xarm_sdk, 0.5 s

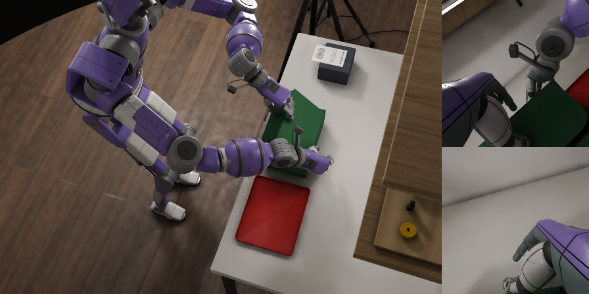R 687 -41 76, 5 72 -70, 93 -29 -23, 18, tips 15 24 124, 15 70 126, 6 44 74, -10 40 66. L 539 0 176, 29 -7 -96, -92 24 -30, 29, tips 15 -16 124, 15 -77 125, 7 -43 74, -10 -40 66. Base. Camera 786 -908 1654, -24 44 -87, 94 34 -9
right.set_servo_cartesian([687.3, -41.1, 76.3, -161.7, -42.7, 60.0])
right.set_gripper_position(162)
right.move_thumb(15.1, 23.7, 124.4)
right.move_index(14.8, 70.3, 126.0)
right.move_middle(5.8, 43.6, 74.4)
right.move_ring(-9.8, 40.0, 66.1)
left.set_servo_cartesian([538.5, -0.2, 175.9, -162.8, 0.0, -104.7])
left.set_gripper_position(259)
left.move_thumb(14.7, -15.9, 124.3)
left.move_index(15.1, -77.0, 125.2)
left.move_middle(6.5, -43.5, 74.4)
left.move_ring(-9.8, -39.8, 65.7)
base.move(0.0, 0.0, 0.0)

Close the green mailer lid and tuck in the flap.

right.set_servo_cartesian([686.4, -40.1, 75.0, -161.8, -42.7, 59.9])
right.set_gripper_position(158)
right.move_thumb(14.9, 23.5, 124.4)
right.move_index(14.6, 69.3, 126.0)
right.move_middle(5.7, 43.8, 74.8)
right.move_ring(-9.8, 39.9, 66.1)
left.set_servo_cartesian([536.1, -1.2, 161.1, -147.1, 0.2, -104.6])
left.set_gripper_position(250)
left.move_thumb(14.7, -16.9, 124.3)
left.move_index(15.1, -76.6, 125.1)
left.move_middle(6.6, -43.5, 73.7)
left.move_ring(-9.8, -40.5, 65.2)
